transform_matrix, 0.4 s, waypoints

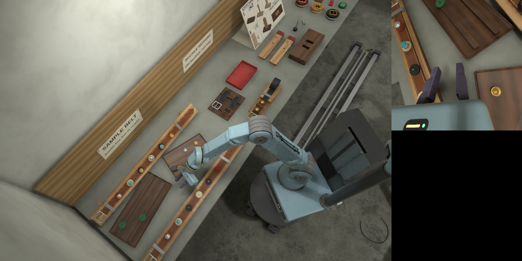R 673 -126 85, 73 24 -64, 32 -95 0, 32. Base. Camera 639 283 1419, -9 -44 -89, -96 29 -5
matrix: 0.607 0.315 0.729 0.673 0.201 -0.949 0.243 -0.126 0.769 -0.001 -0.640 0.085; gripper: 0.032
base: 0.000 0.000 0.000

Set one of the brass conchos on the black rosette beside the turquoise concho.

matrix: 0.632 0.180 0.754 0.647 0.118 -0.984 0.136 -0.217 0.766 0.003 -0.643 0.069
